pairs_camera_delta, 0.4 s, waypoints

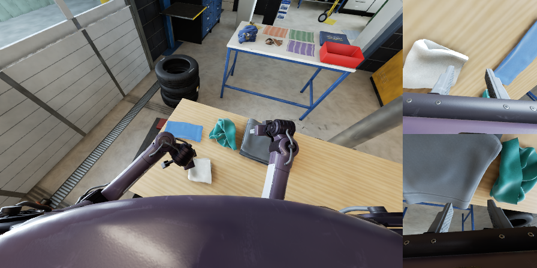R 299 -13 714, 0 3 100, -100 0 0, 60. L -68 116 691, -1 20 98, -33 -93 18, 54. Base. Head 0 58. Camera 1561, 0 -53 -85

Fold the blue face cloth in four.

R: position x=+0 y=+0 z=+0 | L: position x=-21 y=-44 z=+27 rotation rx=-8.6 ry=-1.0 rz=-9.1 grip=+3 | base forward=+0 left=+0 turn_left=+0.0
